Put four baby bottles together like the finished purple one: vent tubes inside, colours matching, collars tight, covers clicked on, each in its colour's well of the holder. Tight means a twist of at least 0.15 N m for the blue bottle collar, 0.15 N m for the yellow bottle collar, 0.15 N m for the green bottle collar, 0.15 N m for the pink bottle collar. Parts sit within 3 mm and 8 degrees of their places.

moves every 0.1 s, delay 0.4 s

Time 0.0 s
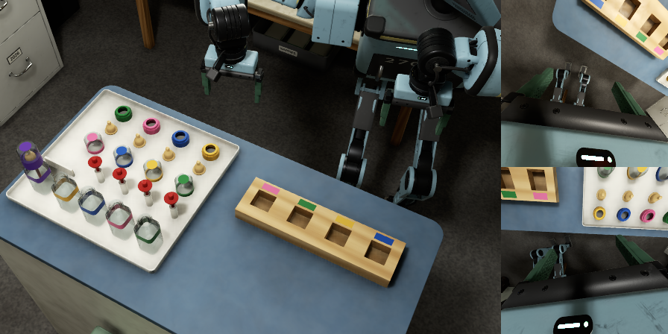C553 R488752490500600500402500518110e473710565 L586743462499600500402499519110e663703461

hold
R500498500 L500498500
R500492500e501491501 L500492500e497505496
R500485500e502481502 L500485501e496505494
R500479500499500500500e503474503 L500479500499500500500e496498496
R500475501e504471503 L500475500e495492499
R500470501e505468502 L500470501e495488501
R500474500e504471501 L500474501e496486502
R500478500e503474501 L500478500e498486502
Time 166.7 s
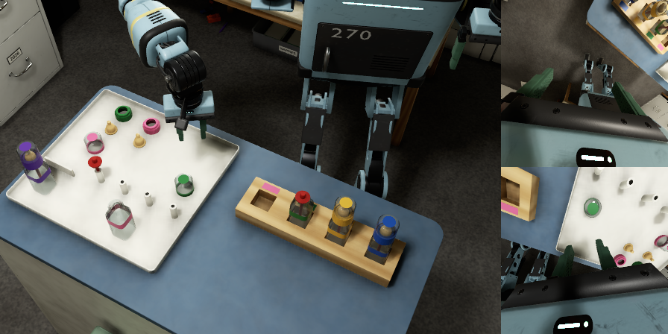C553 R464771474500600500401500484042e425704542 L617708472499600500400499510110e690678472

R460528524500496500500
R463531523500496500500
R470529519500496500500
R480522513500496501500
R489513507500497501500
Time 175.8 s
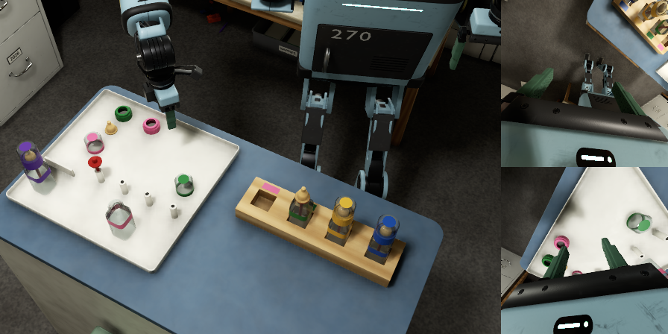C553 R444779497500600500544500410062e430695567 L617708472499600500400499510110e690678472

R463523529501490500500
R465522526500490500500
R472519521500489500500
R482513514500489500500
R491507506
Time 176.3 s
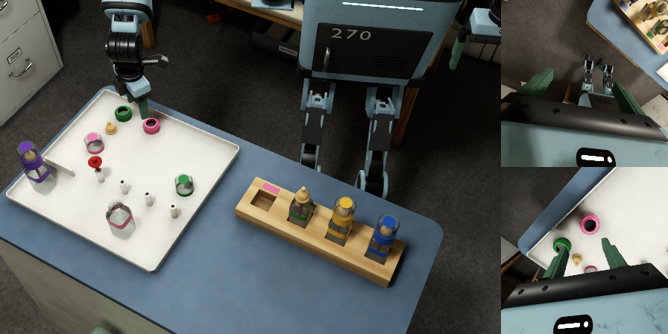C553 R422791513500600500561500421062e433691574 L617708472499600500400499510110e690678472

R497502502500498501500
R500500500
hold
R500501500
R501510499
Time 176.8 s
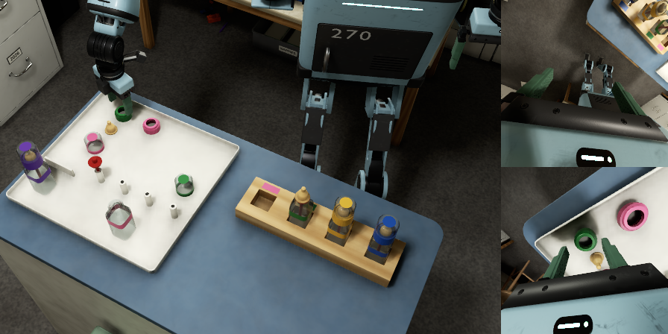C553 R409799522501600500574500432062e432692573 L617708472499600500400499510110e690678472

R503520498e495510492
R502520499
R500514499
R500507500
hold
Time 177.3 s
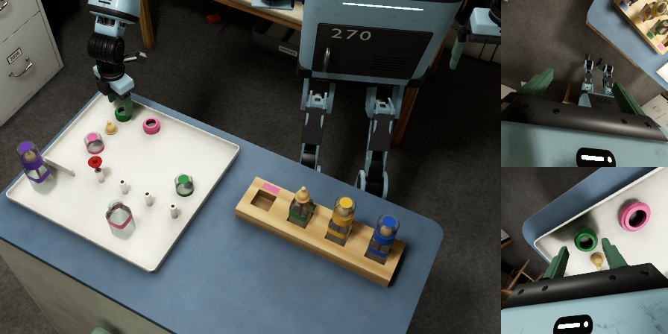C553 R409801522500600500574500433062e432692572 L617708472499600500400499510110e690678472

hold
R500500501500500500478
hold
hold
hold
R500498499500499500492
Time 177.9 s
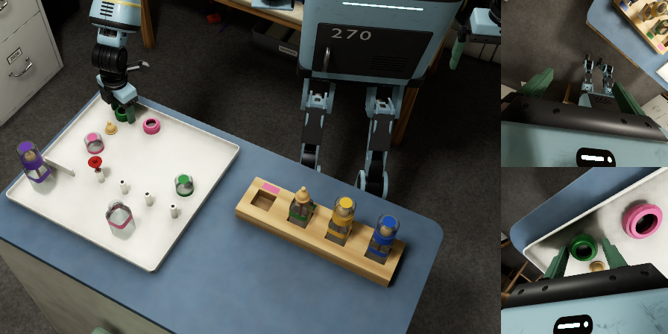C553 R409807521500600500574500433062e430696569 L617708472499600500400499510110e690678472

R501485499
R503470498500497500500
R512462492500492500500
R523463483500488499500
R530467476501486499500e504494507
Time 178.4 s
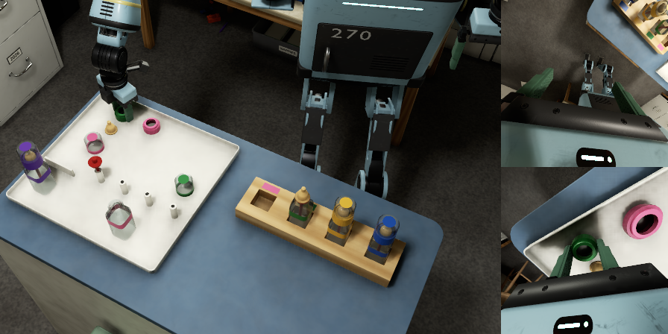C553 R409807521500600500574500433045e430695569 L617708472499600500400499510110e690678472

R534472473501485500500e501499501
R537476471500485500500e498501496
R539479470500485499500
R539481470500485499500
R539483470500485500500
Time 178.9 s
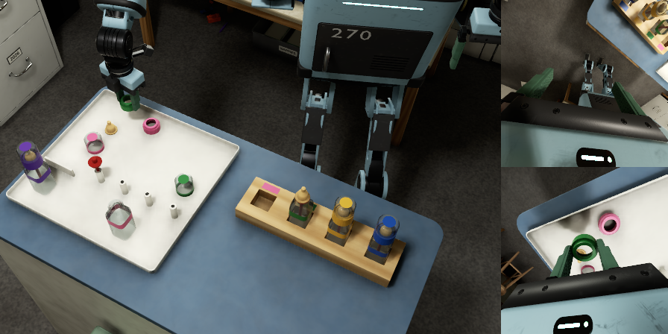C553 R419789515500600500584500447045e434690576 L617708472499600500400499509110e690678472

R540484469500485500500
R541485469500485499500
R541486469500486499500
R541487469500486499500
R541488468500485500500
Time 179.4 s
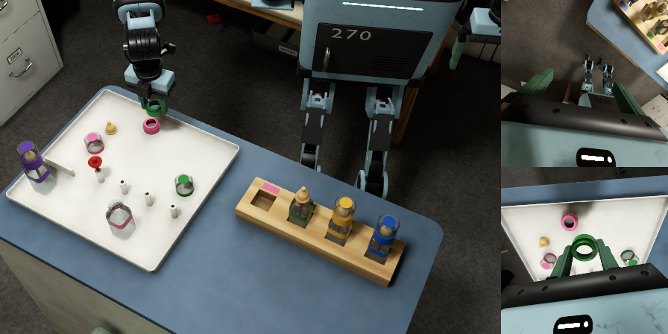C553 R438778502500600500595501470045e431691570 L617708472499600500400499510110e690678472

R541489468500485500500
R542490468500485499500
R542491469500485499500e501520445
R542492469500485500500e505516443
R542492468499485500500
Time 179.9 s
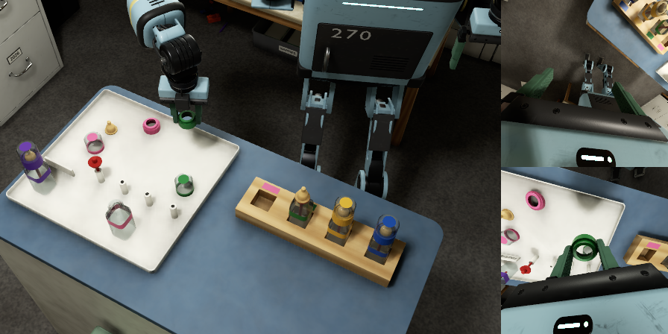C553 R461770486500600501600500498045e425700550 L617708472499600500400499510110e690678472

R542493468500485500500
R542495468500485500500
R543496468500485500500
R543497469499485499500
R542499469499485499500e530503454
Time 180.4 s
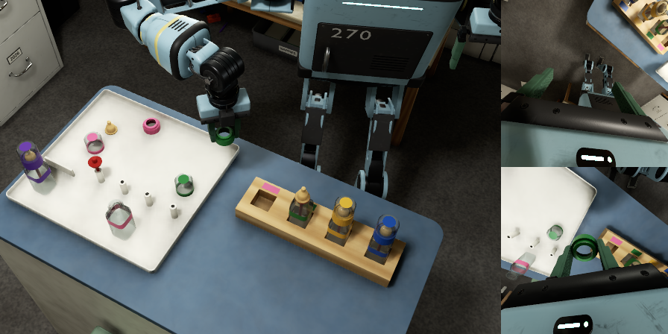C553 R484765470500600500596500527045e428710519 L617708472499600500400499510110e690678472

R542501469500485500500
R542503469500485500500
R540505470500485500500
R532505476499485500500
R521505484499486499500
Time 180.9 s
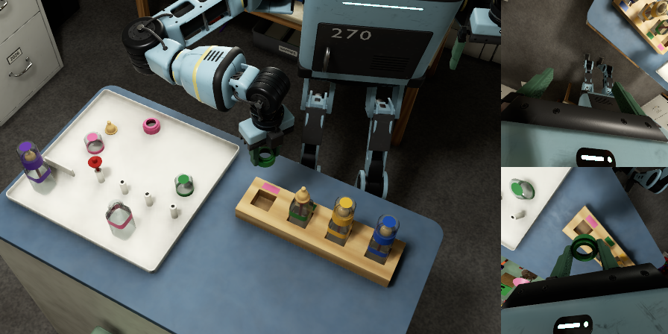C553 R510762452500600500583500556045e444716490 L617708472499600500400499510110e690678472

R510503492499491499500
hold
R500500500
hold
R500501500
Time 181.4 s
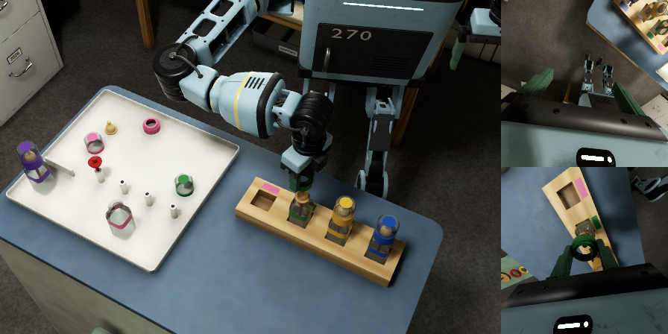C553 R529764438500600500564500577045e461718474 L617708472499600500400499510110e690678472

R499509500
R499517500
R499522500
R500522499
R500518499
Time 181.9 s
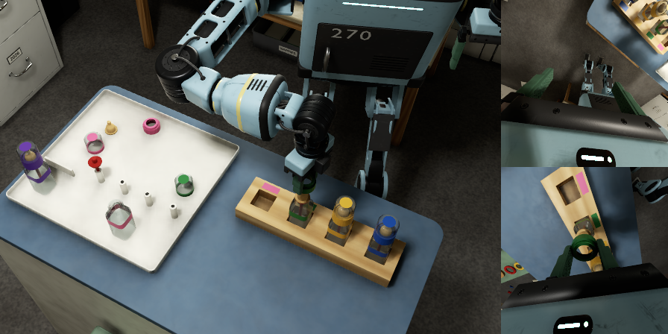C553 R530765438500600499562500579045e462718473 L617708472499600500400499510110e690678472

R500513500
R500510501
R500508500
R500505500
hold
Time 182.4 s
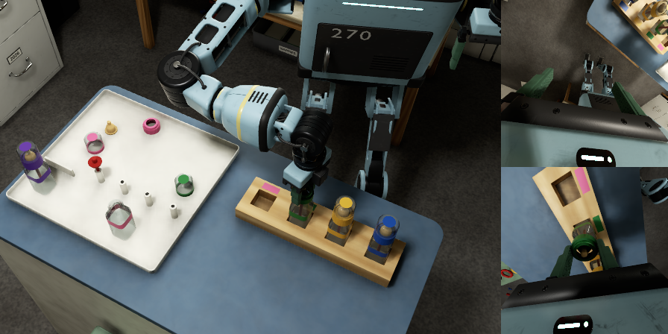C553 R530776437500600500562500579045e462723474 L617708472499600500400499510110e690678472

R500502500
hold
R500502500501502500500
R500502500500520500500
R500502500500540500500
R500502500500550500500e501505501
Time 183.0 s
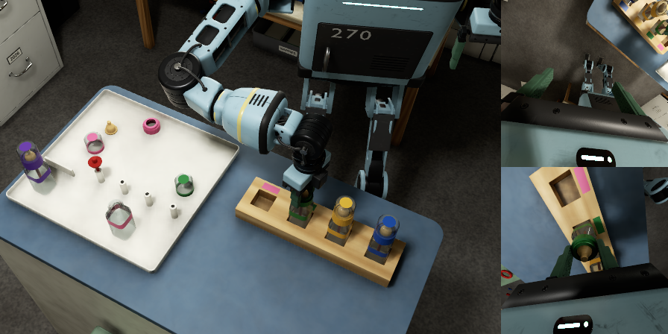C553 R530778438500600499562500579045e462724475 L617708472499600500400499510110e690678472

R500502501500552500500
R500502501500553500500
R500502501500553500500
R500502500500552499500
R500502500500552499500
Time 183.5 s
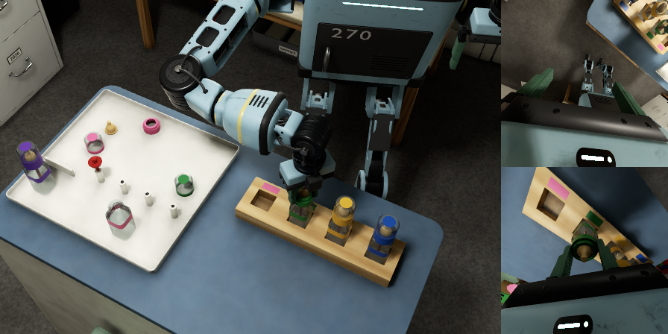C553 R530778437500600500595500531045e463726475 L617708472499600500400499510110e690678472

R500502501500553500500
R500502501500553500500e502507502
R500502500500553500500
R500502500500553500500
R500502500499553500500
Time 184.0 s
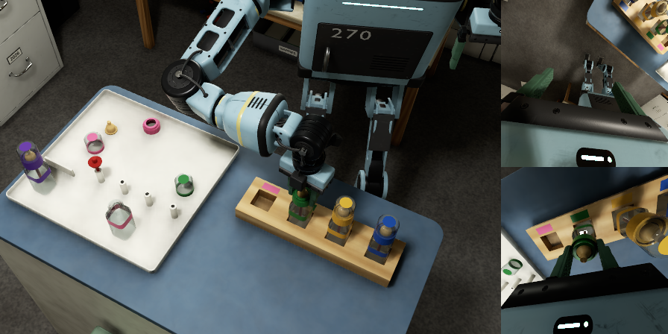C553 R530778437500600500584500446045e464731476 L617708472499600500400499510110e690678472

R500502500499553500500
R499502500500553500500
R499502500500553501500
R500502500500553501500e503507502
R499502500500553501500e499498499
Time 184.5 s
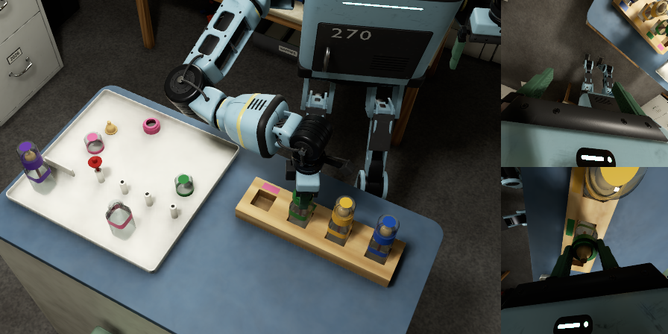C553 R530778438501600500491500400045e465735478 L617708472499600500400499510110e690678472

R499502500500553501500
R499502501500553501500e501502501
R499502501500553501500e499499500
R498502501500552501500e500500500
R499502501500552501500e500498499
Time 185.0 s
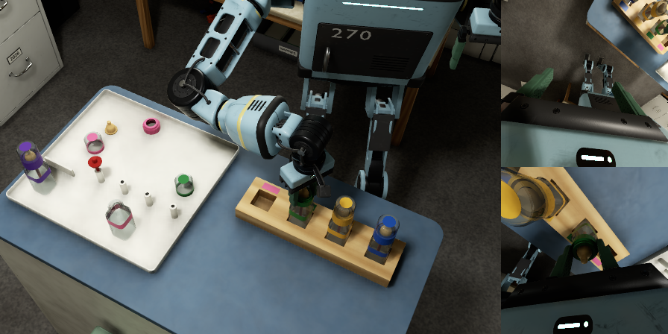C553 R530779437501600500412501453045e467739479 L617708472499600500400499510110e690678472

R499502501501553501500
R499501501501553501500e500498499
R499501501501552501500e500497498
R499501501501552501500
R499501501501553501500
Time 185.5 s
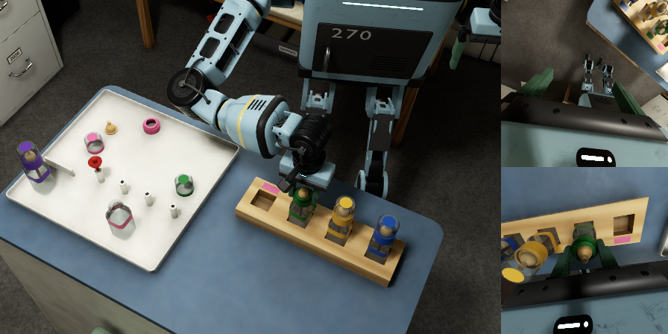C553 R530779437501600499412501548045e466739479 L617708472499600500400499510110e690678472

R499501502501553501500e506511503
R499501502501550500510
R499501502501532500509
R500501501501512501500
hold
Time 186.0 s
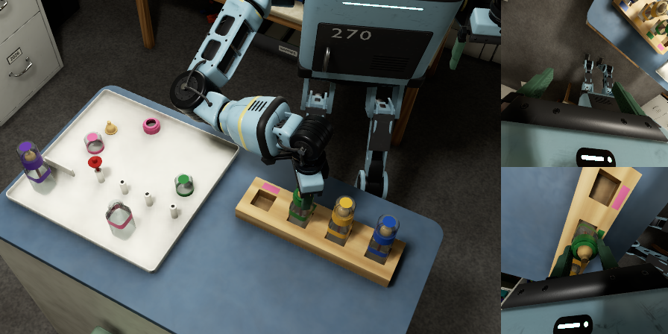C553 R530779437500600499482501598045e468742479 L617708472499600500400499510110e690678472

R500500500501497500500
R500500500501478500500
R500500500500457500500e491483495
R500500500500448500500e487475493
R500499499500445500500
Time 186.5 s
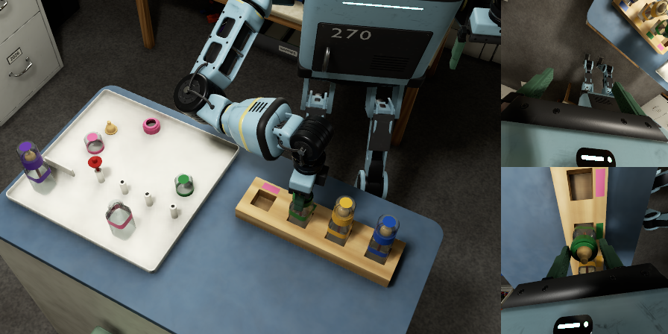C553 R530779437500600500530500595054e469745480 L617708472499600500400499510110e690678472

R500500500501445500500
R500500500501445500500
R500500500501445499500
R500499500500445499500e495487497
R500500500500445500500
